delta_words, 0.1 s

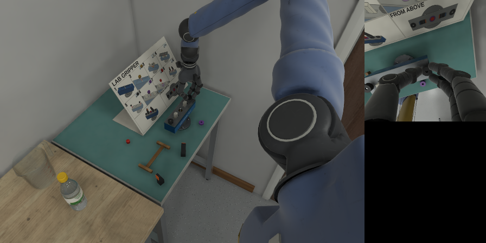R 36 953 979, 1 100 0, 78 0 62, 14, tips 0 -18 177, 15 17 178, -15 20 178. Base. Camera 1071, 0 76 65, 100 0 0

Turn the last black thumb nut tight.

R left 1 down 1 away 1 cw 25 close 14t500504498i500498499m500496499 B500500500
